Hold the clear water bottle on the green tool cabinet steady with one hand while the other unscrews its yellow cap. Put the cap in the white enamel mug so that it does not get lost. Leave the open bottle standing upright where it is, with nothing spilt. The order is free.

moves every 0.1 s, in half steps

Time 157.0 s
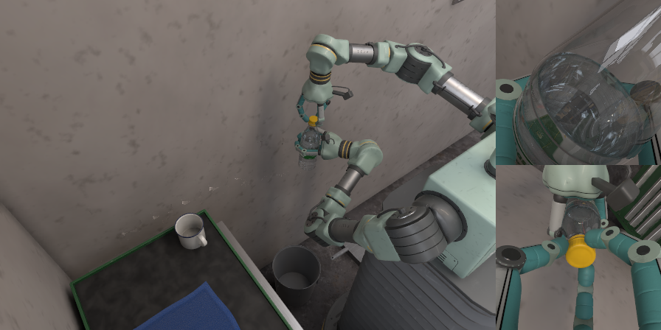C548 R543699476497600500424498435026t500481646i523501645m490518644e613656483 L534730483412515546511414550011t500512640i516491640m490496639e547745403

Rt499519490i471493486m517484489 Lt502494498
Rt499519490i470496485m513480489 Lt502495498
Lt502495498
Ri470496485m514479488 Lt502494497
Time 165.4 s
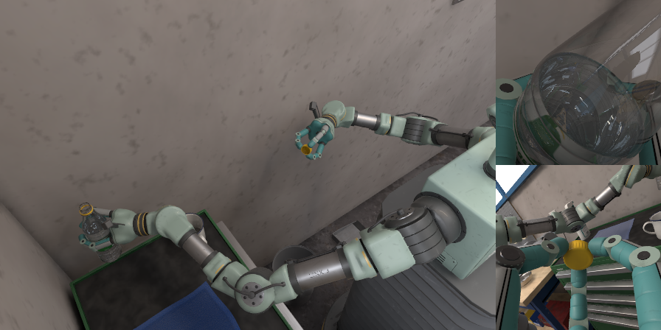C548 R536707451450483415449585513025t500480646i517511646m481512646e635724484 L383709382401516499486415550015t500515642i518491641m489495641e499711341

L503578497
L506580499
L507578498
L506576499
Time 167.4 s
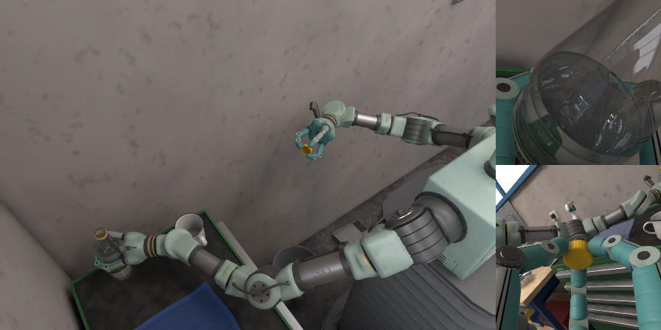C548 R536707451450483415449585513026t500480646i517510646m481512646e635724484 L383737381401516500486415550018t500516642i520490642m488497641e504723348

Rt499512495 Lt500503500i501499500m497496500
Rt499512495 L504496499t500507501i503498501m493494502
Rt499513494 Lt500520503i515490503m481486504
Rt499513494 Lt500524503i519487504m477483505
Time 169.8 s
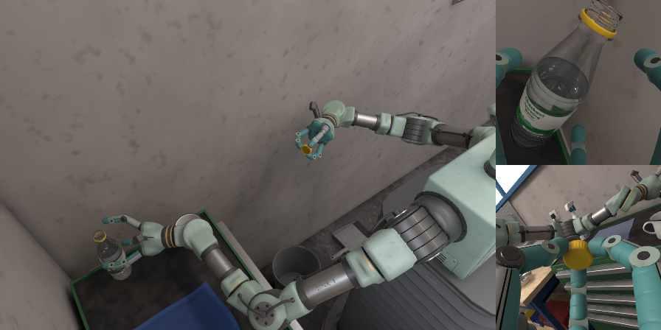C548 R536707451450483415449585513025t500480646i517510646m481511646e634723484 L398726382401515499486415550120t500568647i559466647m441466647e506722332

Rt499517492 L585418506500502502500e496464448
Rt498517492 L589420515497508503500i491505500m510505500
Rt498517492 L588432526494514507500t500497500i491505500m510505500
Rt498517492 L583452539491522512500t500498500i491505500m510506500
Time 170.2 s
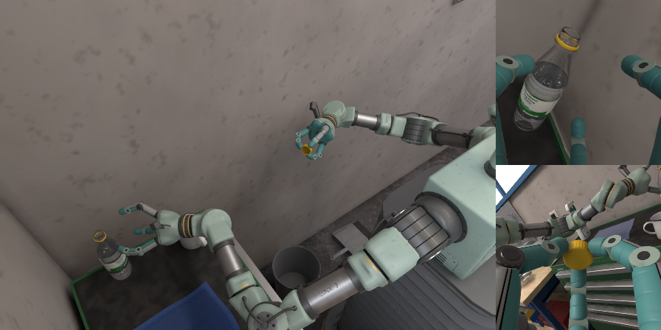C548 R536707451450483415449585513025t500480646i517510646m481511646e634723484 L411714384401514503489415552094t500555647i548472647m453473647e506716323

Rt498517492 L578468550489528518500t500496500i491505500m510506500
Rt498517492 L576482560489536522500t500493500i490506500m510506500
Rt498517492 L575488565486540523500t500492500i490506500m510506500
Rt498517492 L577492566486542523500t500490500i490506500m509506500
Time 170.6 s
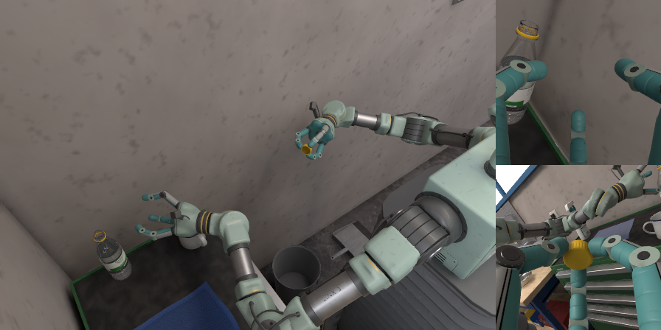C548 R536707451450483415449585513025t500480646i517510646m481511646e634723484 L424710395403503522511419558069t500547647i536479647m466481647e508715317

Rt498517492 L577494566486544525500t500488500i495503500m505503500
Rt498517492 L579494564486544523500t500488500i495503500m504502500
Rt498517492 L579494564486546523500t500498500i495503499m505502499
Rt498517492 L581492563484544523500t500499500i498501500m501501500
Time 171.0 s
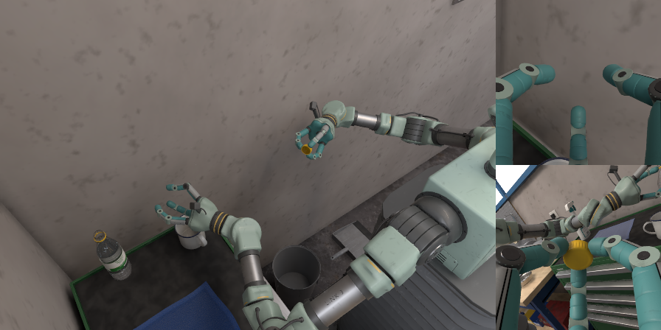C548 R536707451450483415449585513025t500480646i517510646m481511646e634723484 L435709405409494542532426559054t500536647i530482647m471483647e510715313

Rt498517492 L582492561484544523500t500497499i497502499m502501499
Rt498517492 L584492560484544523500t500492498i494504498m506503498
Rt498517492 L584492560484546523500t500496500i499500500m499499500
Rt498517492i482490490 L585492558485546521500
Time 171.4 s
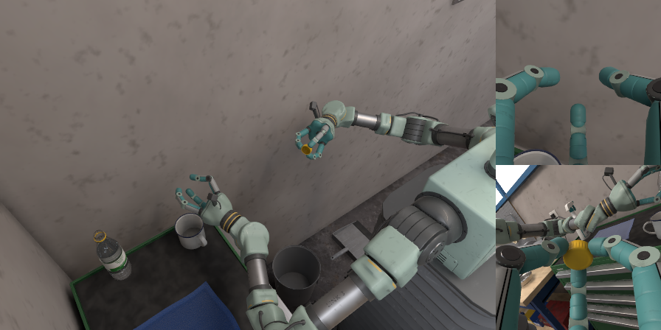C548 R536707451450483415449585513025t500480646i517510646m481511646e634723484 L450708417426488566557438553046t500532646i526485646m474485646e511713310

Rt498517492 L585490556485546521500i503498501m496498501
Rt498517492 L588490554485546521500
Rt498517492 L588490552485544521500
Rt498517492 L591492549483544521500
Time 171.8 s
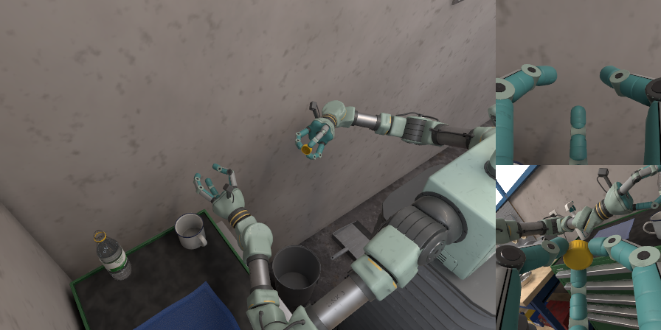C548 R536707451450483415449585513025t500480646i517510646m481511646e634723484 L464707426446487583576450542050t500533647i528483647m472483646e511711308

Rt498517492 L592492547483544521500
Rt498517492 L592490543483546521500
Rt498517492 L591490539485546521500
Rt498517492 L592488535485546521500
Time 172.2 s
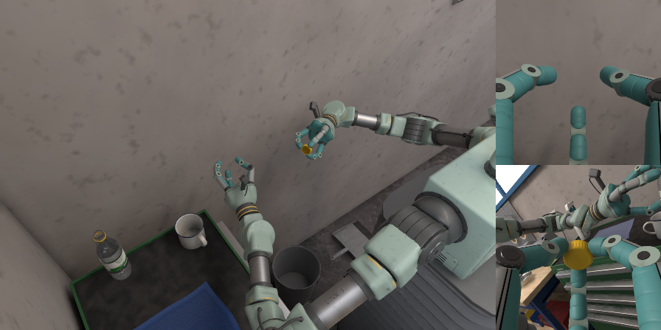C548 R536707451450483415449585513025t500480646i517510646m481511646e634723484 L479706434469491595589462525050t500533647i529483647m471483646e509707308

Rt498517492 L593488533484544523500
Rt498517492 L592488528484544523500
Rt498517492 L593490525484544523500
Rt498517492 L592490518486546523500
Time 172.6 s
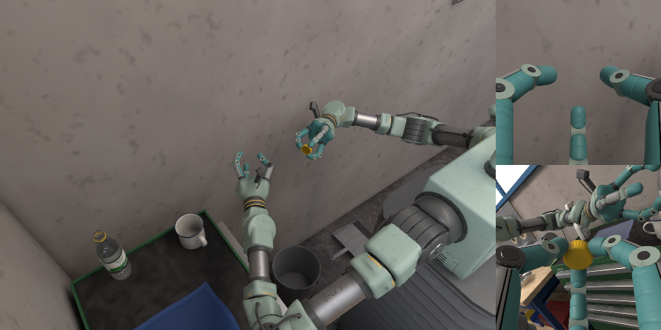C548 R536707451450483415449585513025t500480646i517510646m481511646e634723484 L494705439494497600597475505050t500533647i529483647m471483646e507705310

Rt498517492 L593490514487546521500
Rt498517492 L593490508487546521500
Rt498517492 L593490506489546522500
Rt498517492 L593492500488546524500e486498523
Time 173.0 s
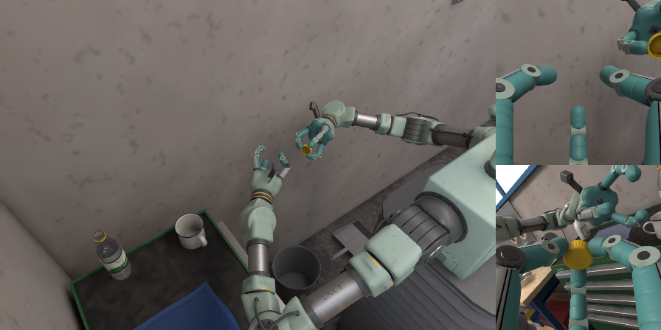C548 R536707451450483415449585513025t500480646i517510646m481511646e634723484 L509704440519505598597487482050t500533647i529483647m471483646e506705312

Rt498517492 L591494497490546522500
Rt498517492 L587496496490544522500
Rt498517492 L584498500491542520500
Rt498517492 L580502509492536517500
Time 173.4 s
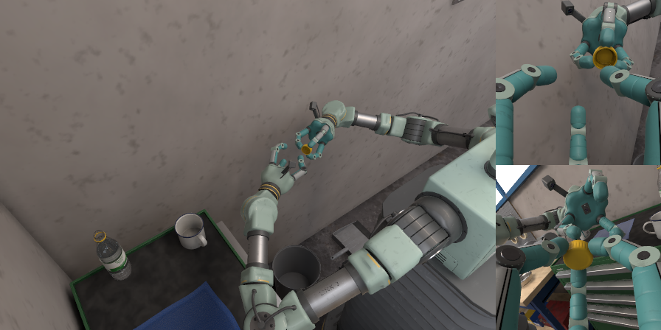C548 R536707451450483415449585513025t500480646i517510646m481511646e634723484 L523704440541513590591496459050t500533647i529483647m471483646e504705316

Rt498517492 L571504519495528513500
Rt498517492 L562506532496520509500
Rt498517492 L550506539499512506500
Rt498517492 L538504538
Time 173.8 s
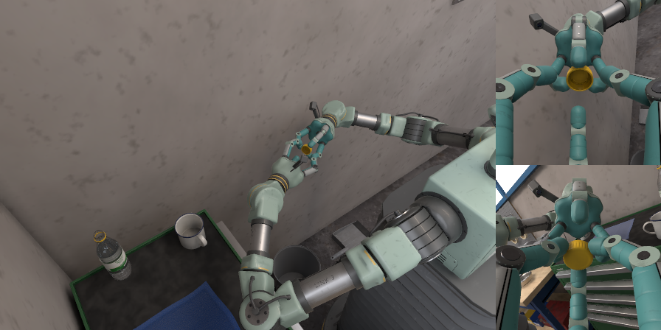C548 R536707451450483415449585513025t500480646i517510646m481511646e634723484 L532706445550518585586500449050t500533647i529483647m471483646e501707324

Rt498517492 L527504533
Rt498517492 L517502523
Rt498517492 L511500513
Rt498517492
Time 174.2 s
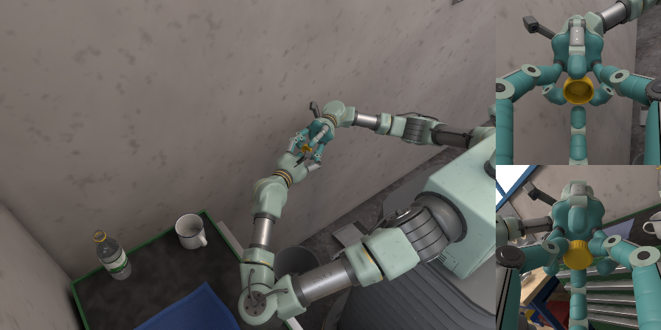C548 R536707451450483415449585513025t500480646i517510646m481511646e634723484 L535707449550518585586500449050t500533647i529483647m471483646e501710330

Rt498517492 L506498501
Rt498517492
Rt498517492 Lt500495500i496503500m504502500
Rt498517492
Rt498517492 Lt500495500i495503500m504502500
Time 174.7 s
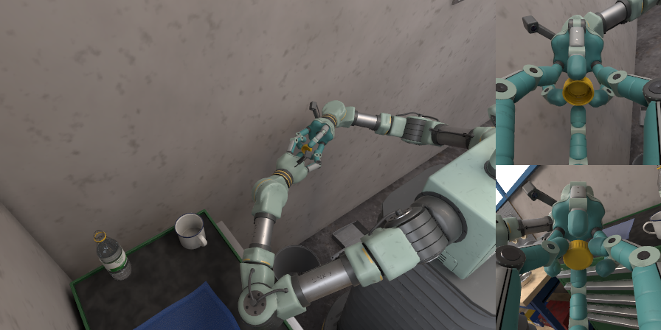C548 R536707451450483415449585513025t500480646i517510646m481511646e634723484 L535707449550518585586500449044t500530647i526485647m474485646e501710330

Rt498517492 Lt500495500i495502500m504502500
Rt498517492 Lt500495500i495502500m504502500
Rt498517491 Lt500495500i495503500m504503500
Rt498517491 Lt500495500i495503500m504503500
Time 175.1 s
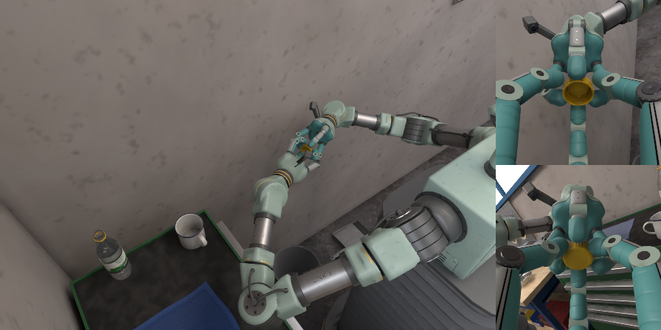C548 R536707451450483415449585513025t500480646i517510646m481511646e634723484 L535707449550517585586500449033t500524647i521488647m478487646e501710330

Rt498517492 Lt500495500i495503500m504503500
Rt498517492 Lt500497500i498501500m504502500
Rt498517492 Lt500498499i498501499m501500500
Rt498517492 Lt500495498i493504497m505503498
Rt498517492 Lt500491496i488507494m510506495
Rt498517492 Lt500490496m511506495
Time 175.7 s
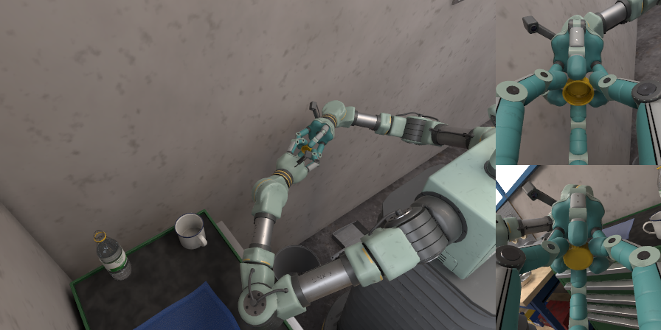C548 R536707451450483415449585513025t500481646i517510646m481512646e634723484 L535707449550517585586500449027t500521647i518489647m481489646e501710330

Rt498517492
Rt498517492 Lm510506495
Rt498517492 Lt500493497i491505496m508505496
Rt498517492
Rt498517492
Rt498515493i484491491m521487488
Rt499507497i492496497m510494496
Rt500499500i501500500m500500501
Rt500498500i501501500m499501500
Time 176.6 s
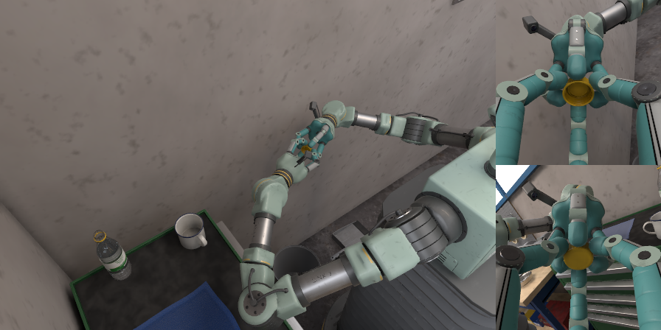C548 R536707451450483415449585513028t500479646i518511646m480513647e634723484 L535707449550518585586500449026t500521647i518490647m481489646e501710330

Rt500497500i502501500m498501500
Rt500496500i503502500m497501499
Rt500490500i509505500m492504499
Rt500486500i513507500m487507499
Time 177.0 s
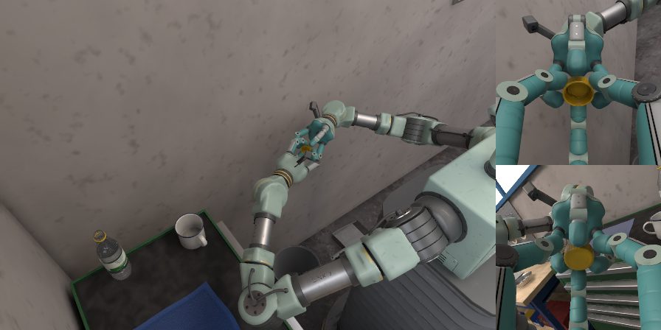C548 R536707451450483415449585513036t500475646i522513646m477514646e634723484 L535707449550518585586500449026t500521647i518489647m481489646e501710330

Rt500488500m490505500
hold
hold
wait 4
R505498503 L501496494
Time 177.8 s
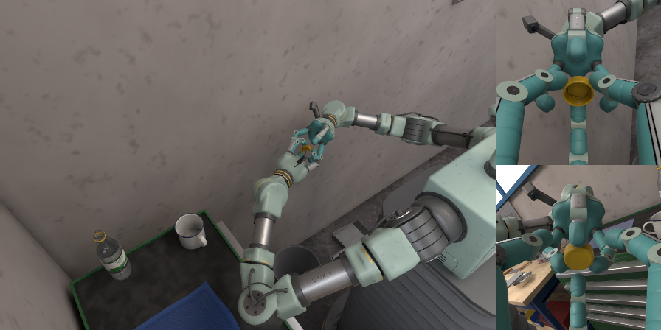C548 R536707451450483415449585513059t500463646i533519646m467519646e634723484 L535707449550518585586500449026t500521647i518489647m481489646e501710330

R510498509 L497494489
R521500515 L486494480498498501500
R532502520 L475496475493496502500
R549506526 L456498469488490505500
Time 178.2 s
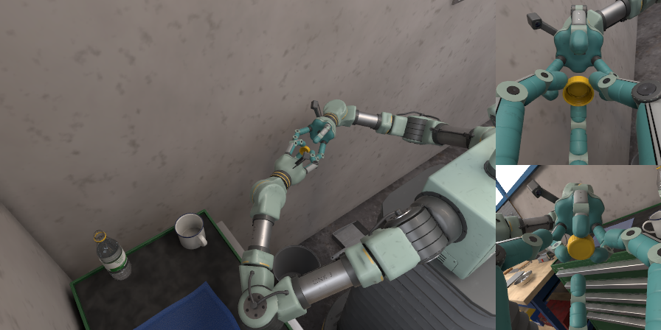C548 R537707453450483415449585513059t500463646i533519646m467519646e636724485 L534707447550518585586500450026t500521647i518489647m481489646e501708327

R567508531 L437500462482484506500
R581508532 L419504460475478508500
R589506530 L407508461470474511500
R588506526 L398512461466470512500
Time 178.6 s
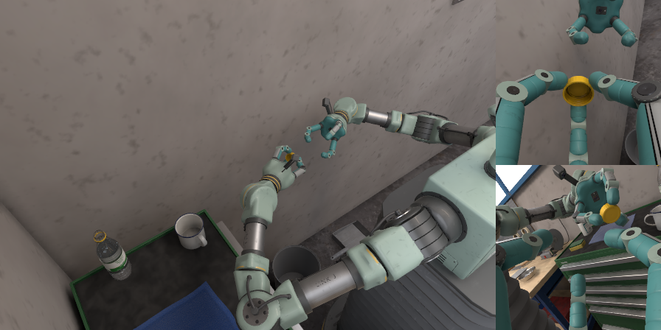C548 R549709458450483415449585513059t500463646i533519646m467519646e647726488 L521708441540530587591498459026t500521647i518489647m481489646e500697320

R579504521 L392514460466466514500
R564504516 L390516455466464514500
R547502511 L388518452466464514500
R529500507 L391518449466464512500
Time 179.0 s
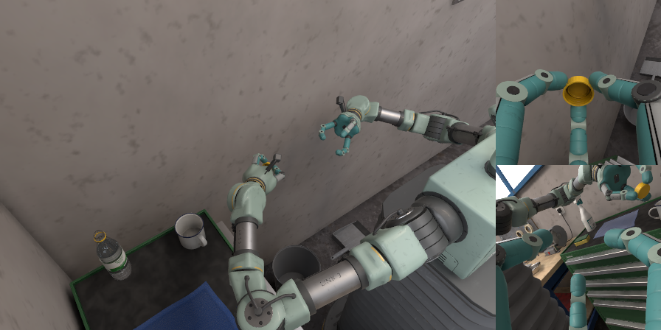C548 R560710461450483415449585513059t500463646i533519646m467519646e657727490 L503711434521549585597499477026t500521647i518489647m481489646e500685314

L393520447466464512500
L396520446468462515500
L398522444468462515500
L399522443470462515500
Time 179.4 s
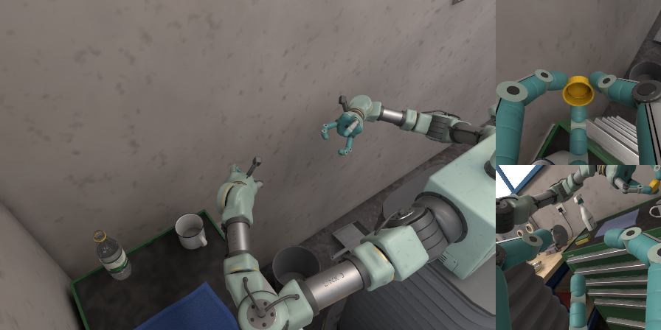C548 R561710462450483415449585513059t500463646i533519646m467519646e658727490 L487715427503563578600503494026t500521647i518489647m481489646e501681312

L403520442470462513500
L403520440471460516500
L407520441471460516500
L409522441471460516500
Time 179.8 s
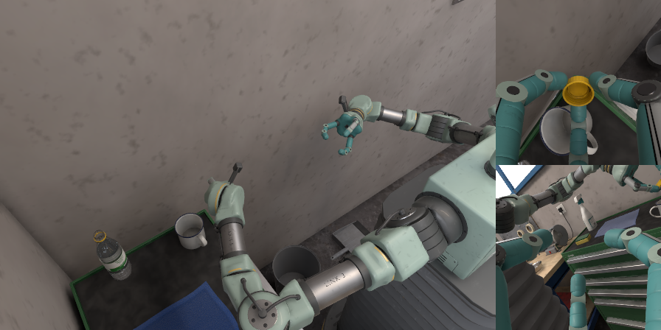C548 R561710462450483415449585513059t500463646i533519646m467519646e658727490 L468720416480575563598513517026t500521647i518489647m481489646e501680312

L411520441471460516500
L421520446474464514500
L432516451478468513500t500492497i490507495m509505496
L448512461483476510500t500493497i491506496
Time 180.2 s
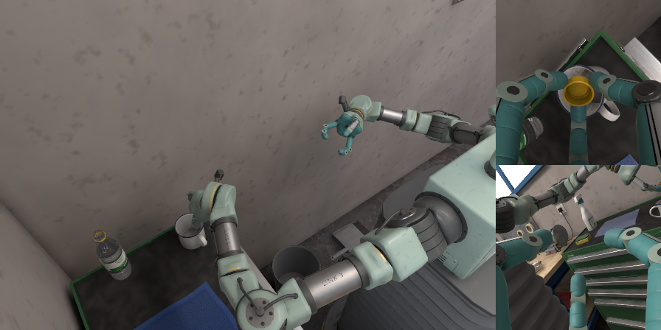C548 R561710462450483415449585513059t500463646i533519646m467519646e658727490 L455723408464581547592522532026t500521647i518489647m481489646e500682314

L464508471488482507500
L479504483493488504500
hold
hold
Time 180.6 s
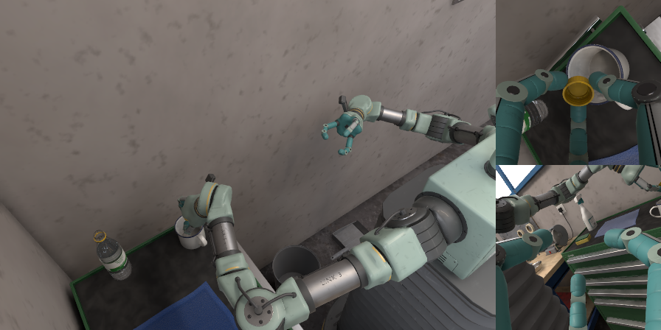C548 R561710462450483415449585513059t500463646i533519646m467519646e658727490 L448725403457582537587528540026t500521646i518490647m481489646e500684315

hold
hold
L502502500497500497500i492505496m508504496
L500510502495500495500t500494498m507504497
L497522505490500489500i493505497
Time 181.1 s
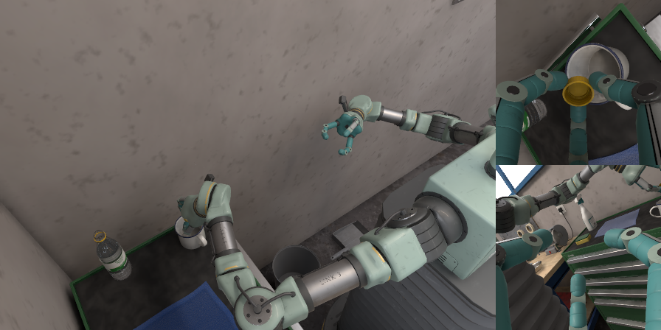C548 R561710462450483415449585513059t500463646i533519646m467519646e658727490 L448726403457583536588528540026t500521646i518490647m481489646e499685316

L492532508485500484500t500495498i493504497m506504498
L491538510482500481500m506503498
L491542510480502479500i494504498
L494534509483502484500
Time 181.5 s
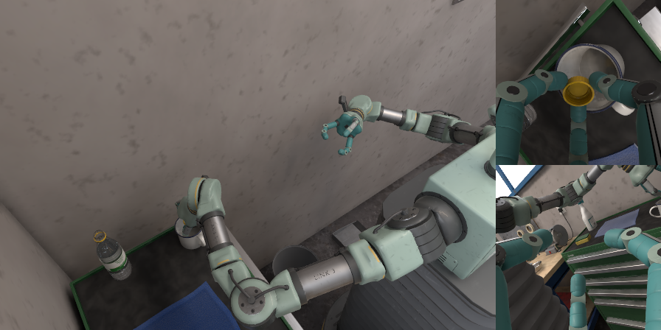C548 R561710462450483415449585513059t500463646i533519646m467519646e658727490 L446733404467590528590522537027t500521647i518489647m481489646e497691324

L497524505489502487500t500496498i496503498m505503498
L500510502494500492500t500499499i498501499m501501499
Lt500501500i500500499m499500500
Lt500502500i501499500m498499500
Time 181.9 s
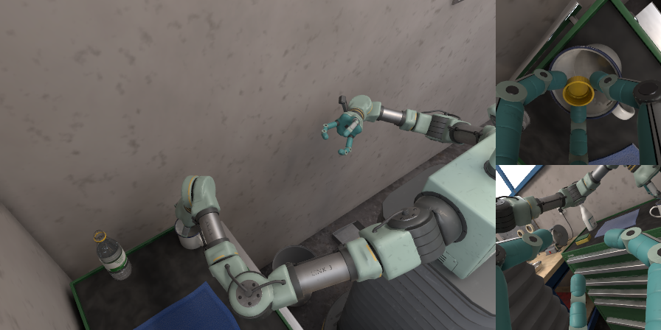C548 R561710462450483415449585513059t500463646i533519646m467519646e658727490 L445736405472593524592519535029t500522647i519489647m480488646e496693329

Lt500503500i503498500m497498500
Lt500504500i504498500m496498500
Lt500505500i505497500m496498500
Lm498499500
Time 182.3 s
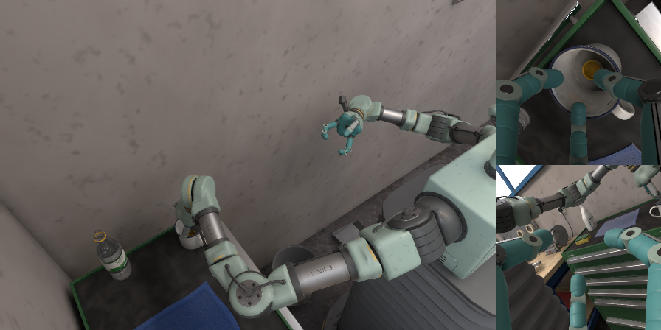C548 R561710462450483415449585513059t500463646i533519646m467519646e658727490 L445736405472593524592519536037t500526647i522487647m476487646e496693329

Lm499499500
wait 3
L504492499
L505484497
L507468496501500502500
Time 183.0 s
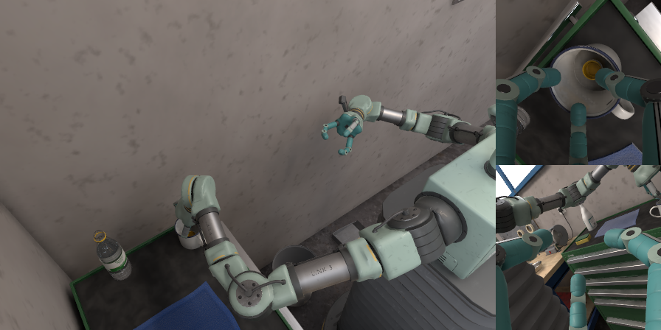C548 R561710462450483415449585513059t500463646i533519646m467519646e658727490 L445735405472593524592519536041t500528647i525485647m475486646e496693329

L510452492503500505500t500504500i504498500m497498500
L517434488506500508500t500513500i511494500m489494500
L523418483510500511500t500514500i512493500m488493500
L530406478513500515500
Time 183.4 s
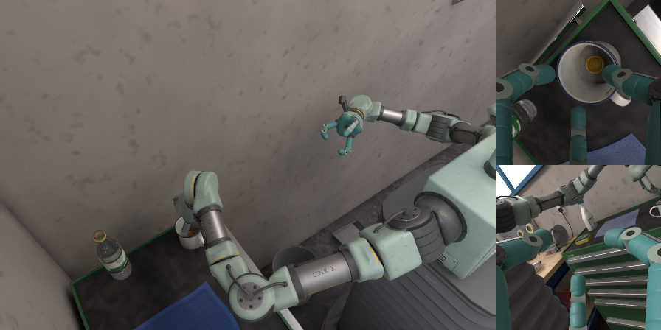C548 R561710462450483415449585513059t500463646i533519646m467519646e658727490 L447727404469591527591521536060t500538647i532481647m468481647e496689326

L533400475516498518500
L533408475516500518500
L530420476515500516500
L523440481511500513500
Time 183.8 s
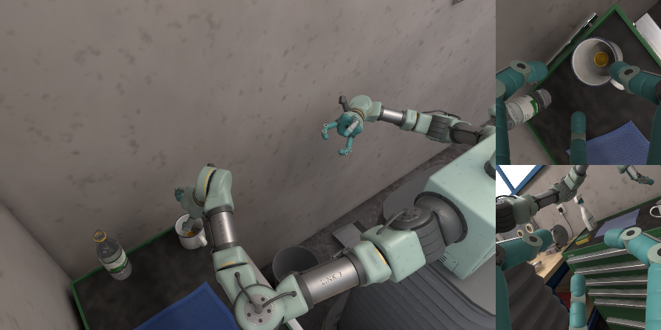C548 R562710462450483415449585513059t500463646i533519646m467519646e658727490 L451712400460585534588527538070t500543647i537478647m463479647e499681316

L517456488508500510500
L510474492505500505500
hold
hold
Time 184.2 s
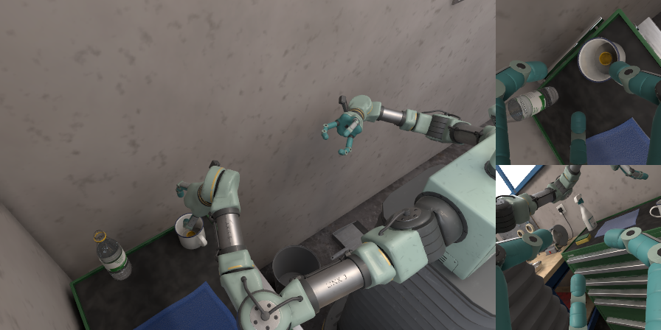C548 R561710462450483415449585513059t500463646i533519646m467519646e658727490 L453707398456582537587529540070t500543647i537478647m463479647e501677312

L504496499
hold
hold
hold
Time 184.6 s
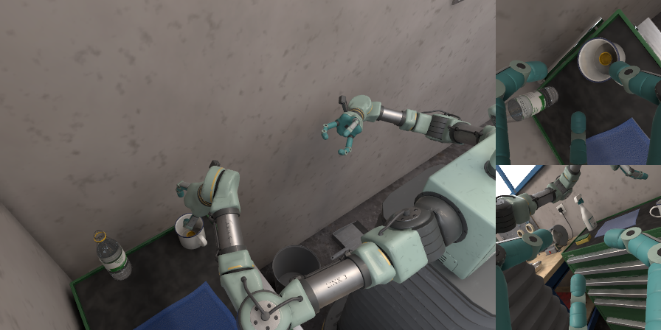C548 R561710462450483415449585513059t500463646i533519646m467519646e658727490 L453707398456582537587529540070t500543647i537478647m463479647e501677312

hold
hold
hold
hold
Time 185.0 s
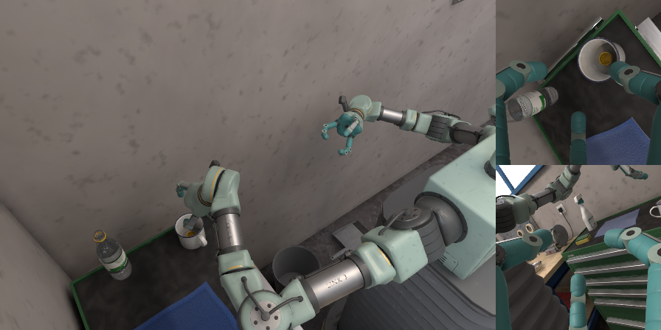C548 R561710462450483415449585513059t500463646i533519646m467519646e658727490 L453707398456582537587529540070t500543647i537478647m463479647e501677312

done
